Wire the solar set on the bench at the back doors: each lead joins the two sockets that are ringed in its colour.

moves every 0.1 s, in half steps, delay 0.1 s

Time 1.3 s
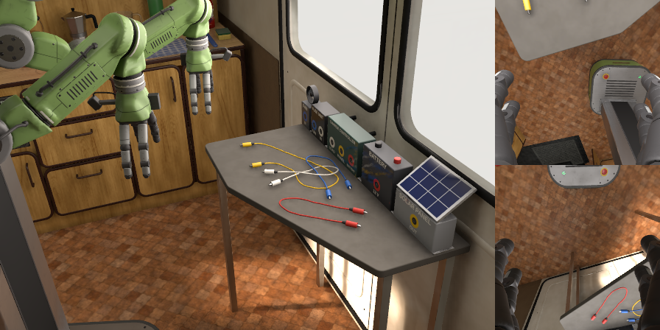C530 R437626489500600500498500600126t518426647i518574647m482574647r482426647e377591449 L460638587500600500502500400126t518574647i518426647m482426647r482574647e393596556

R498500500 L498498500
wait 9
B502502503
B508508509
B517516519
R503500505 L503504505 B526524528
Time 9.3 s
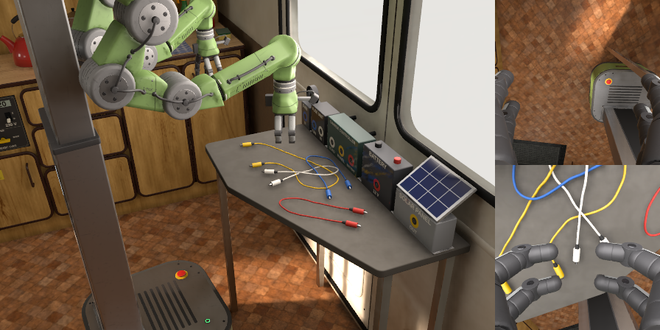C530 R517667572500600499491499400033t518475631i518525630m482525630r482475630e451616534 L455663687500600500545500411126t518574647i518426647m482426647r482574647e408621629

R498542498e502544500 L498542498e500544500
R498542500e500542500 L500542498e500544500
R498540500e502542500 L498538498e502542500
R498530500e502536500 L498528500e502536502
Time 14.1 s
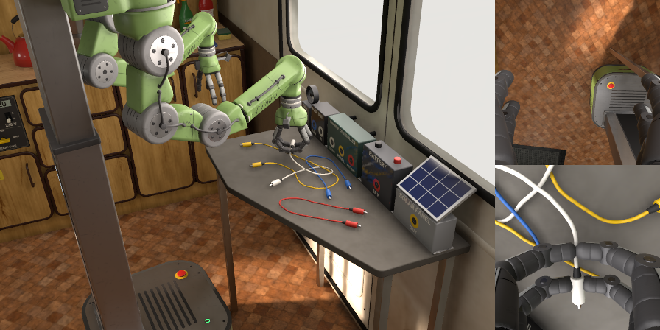C530 R523687595498600495406500534000t518493631i518506631m482511629r482488629e466640549 L455676687500600500545500411126t518574647i518426647m482426647r482574647e408633629

R511496532502566498500
R511496532502564498500
R513496534502566498500
R515498535502566498500
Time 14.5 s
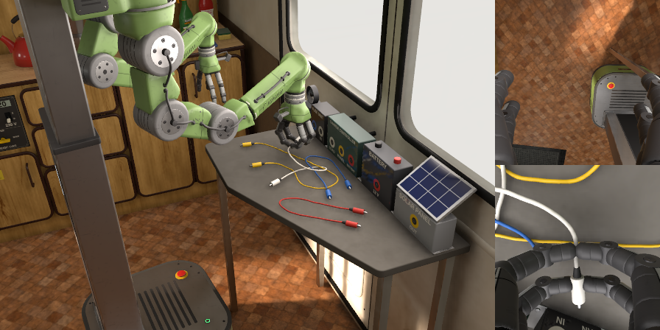C530 R526687602497600497434500575000t518493631i518506631m482511629r482488629e471641554 L455676687500600500545500411126t518574647i518426647m482426647r482574647e408633629

R517498535500564498500
R523502532500552498500
R526504527502538498500
R518502515502520498500
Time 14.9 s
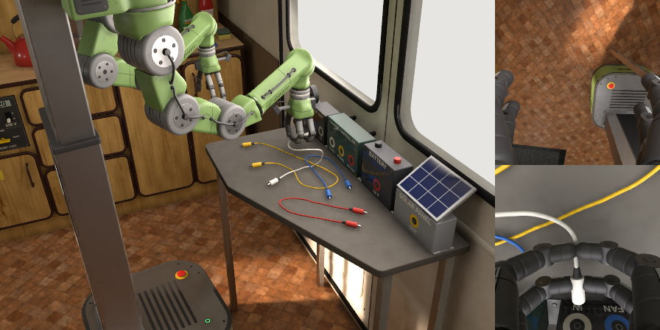C530 R530688610497600499467501594000t518493631i518506631m482511629r482488629e476641560 L455676687500600500545500411126t518574647i518426647m482426647r482574647e408633629

hold
hold
hold
hold
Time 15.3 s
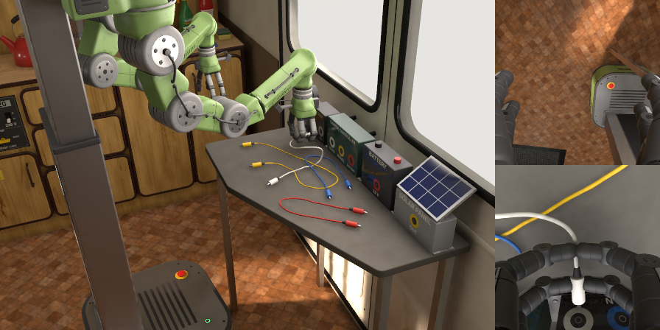C530 R531688611498600499470500595000t518493631i518506631m482511629r482488629e477641560 L455676687500600500545500411126t518574647i518426647m482426647r482574647e408633629

hold
hold
hold
R510502500500500498500
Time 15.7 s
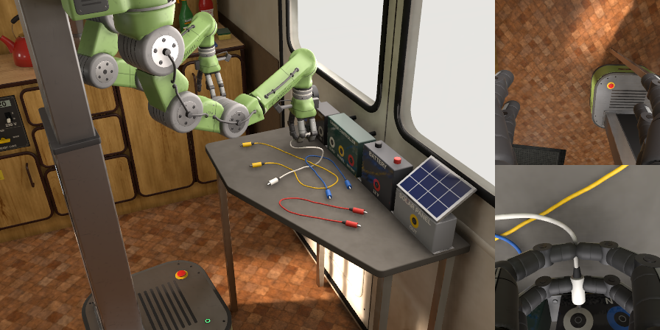C530 R531688611498600499470500595000t518493631i518506631m482511629r482488629e477641560 L455676687500600500545500411126t518574647i518426647m482426647r482574647e408633629

R520504501501500494500
R522502504
R517498505
R512498502
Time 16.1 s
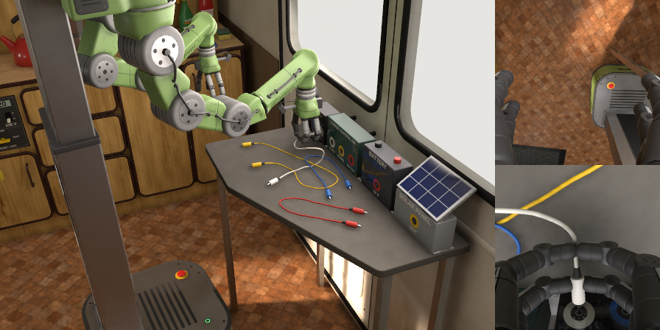C530 R536688612500600499470501595000t518493631i518506631m482511629r482488629e479640562 L455676687500600500545500411126t518574647i518426647m482426647r482574647e408633629

R508496501
R506492501
R504486501
R506488501
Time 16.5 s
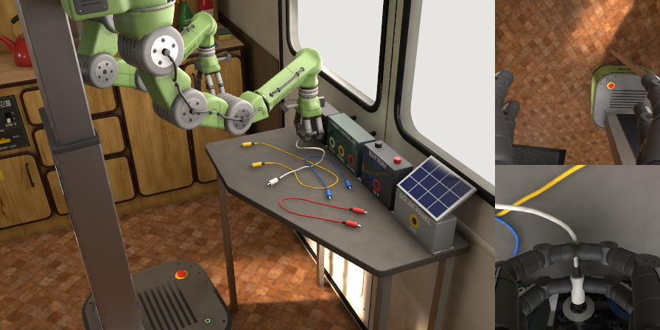C530 R537687612500600499470501595000t518493631i518505631m482511629r482488629e480639562 L455676687500600500545500411126t518574647i518426647m482426647r482574647e408633629

R508492501
R514492502
R519492505
R523492506
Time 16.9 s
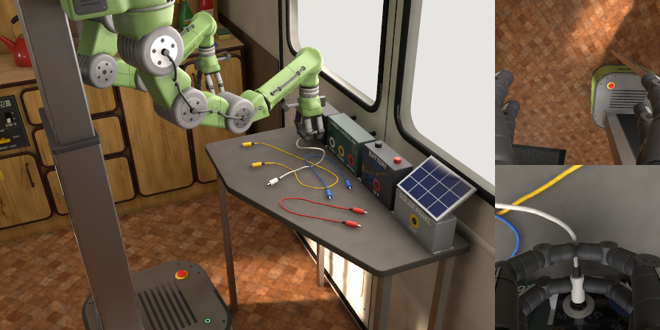C530 R537687612499600499470501595000t518493631i518505631m482511629r482488629e481638563 L455676687500600500545500411126t518574647i518426647m482426647r482574647e408633629

R529490507t500520484
Rm500475482
hold
R506498499500498498500
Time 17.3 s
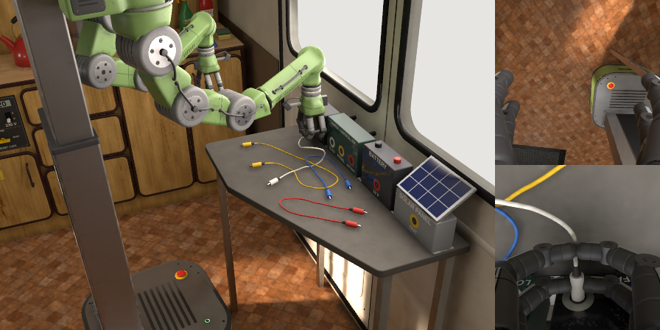C530 R539687613500600500470500595000t519493631i518506631m482511628r482488629e482638564 L455676687500600500545500411126t518574647i518426647m482426647r482574647e408633630

R497498495
R496500497
hold
R498498498
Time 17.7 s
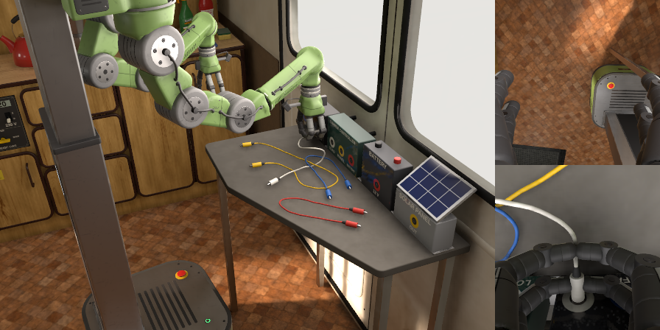C530 R539687613501600500469501595000t519493631i518505631m482511628r482488629e481638563 L456676687500600500545500411126t518574647i518426647m482426647r482574647e408633630

hold
Rt500519484i500471475r500526482
Rt500513489i500479483m500481489r500519488
R502498498t500500496i500497494m500495497r500506497
Rt500490499i500511499m500506502r500495501
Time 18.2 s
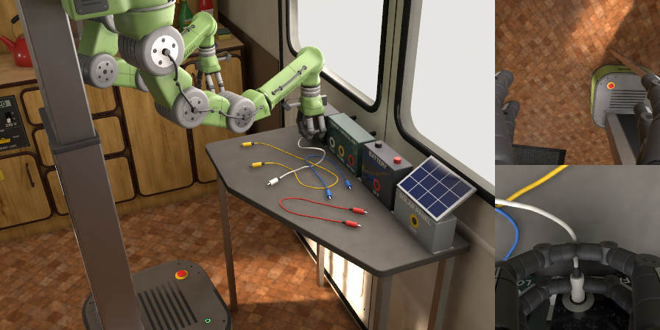C530 R539687613501600500469501595000t519492631i518505631m482511629r482488629e481638563 L455676687500600500545500411126t518574647i518426647m482426647r482574647e408633629

R500496498t500489500i500514500m500508502r500493502
R492476489t500489501i500515502m500508502r500493502
R484458473t500496501i500507501m500504501r500496501
R493464442500502500500i500501500m500501500r500499500
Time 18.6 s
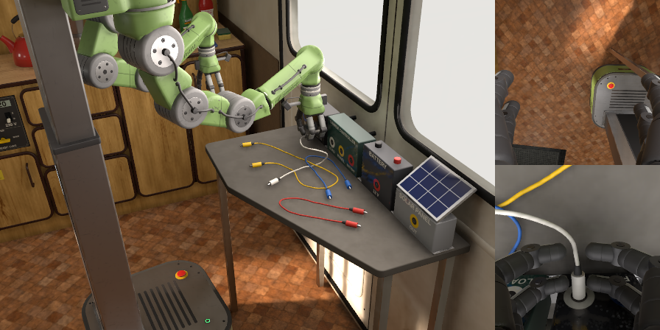C530 R538684611501600500469500595022t519480631i518519631m482519631r482481631e480638561 L456676687500600500545500411126t518574647i518426647m482426647r482574647e408633629

R506482412t500501500m500499500
R515496397500502502500t500501500
R519500394500504502500
R519500394
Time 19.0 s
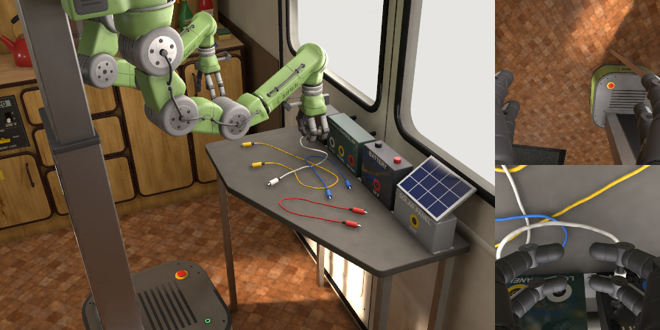C530 R540680593501600500471500596022t519481631i518519631m482519631r482481631e477640551 L455676687500600500545500411126t518574647i518426647m482426647r482574647e408633629

R517500395
R517500395498502500500
R517500395498504500500
R517502397
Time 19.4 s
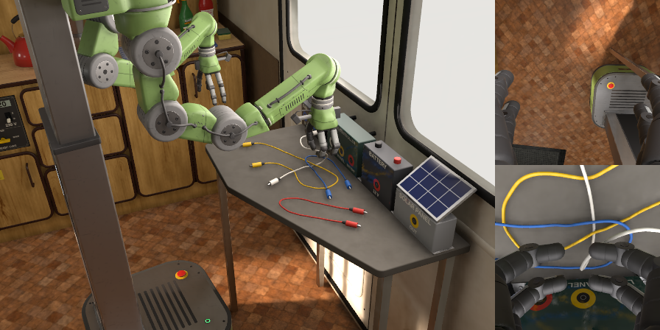C530 R544680570501600500472500596021t519481631i518518631m482519631r482481631e476641541 L455676687500600500545500411126t518574647i518426647m482426647r482574647e408633629

R518502402498502502500
R515500417498502500500
R510500439498502500500
R503498468
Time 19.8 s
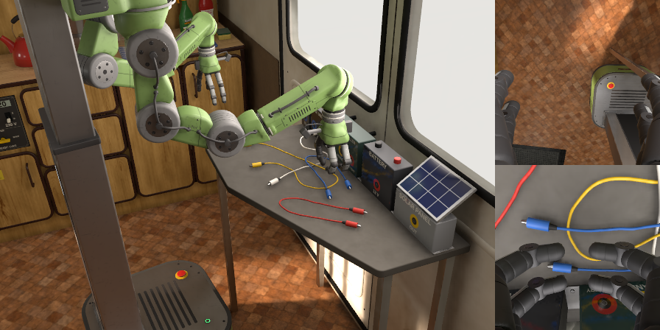C530 R548681551500600500474500597021t519481631i518518631m482518631r482481631e476641535 L455676687500600500545500411126t518574647i518426647m482426647r482574647e408633629

R500498490
hold
hold
hold
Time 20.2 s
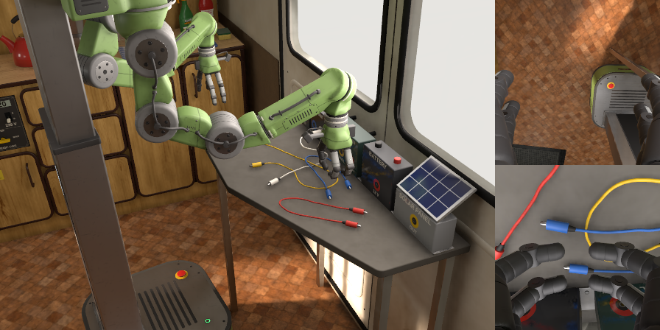C530 R548681549500600499474501597021t519481631i518518631m482518631r482481631e476641535 L455676687500600500545500411126t518574647i518426647m482426647r482574647e408633629

hold
R510508504t500502500i500499500m500499500r500502500
R521518509498496500500t500505497i500492496m500492496r500508496
R532528513494492499500t500502500i500498500m500498500r500502500
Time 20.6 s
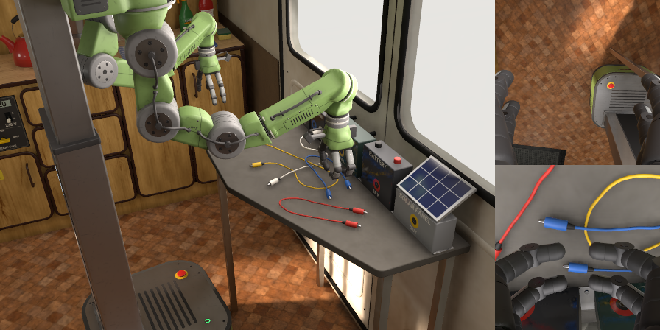C530 R551683549500600499473501596017t519483630i518517630m482517630r482483630e478641535 L455676687500600500545500411126t518574647i518426647m482426647r482574647e408633629

R538534514494490497500t500503499i500495498m500495498r500505498
R533532511498492498500t500509495i500487493m500487493r500514493
R521528507t500499500i500499500m500499500r500501500
R510528504t500505498i500493497m500492497r500508497
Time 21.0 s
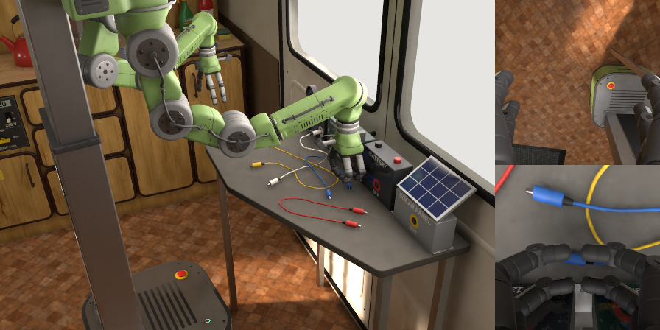C530 R558690552500600496468504595002t519490627i518507626m482507626r482493626e483642538 L456676687500600500545500411126t518574647i518426647m482426647r482574647e408633629

R500526500t500496504i500507505m500507505r500493505
R498520500i500506504
R498516498
R496510497
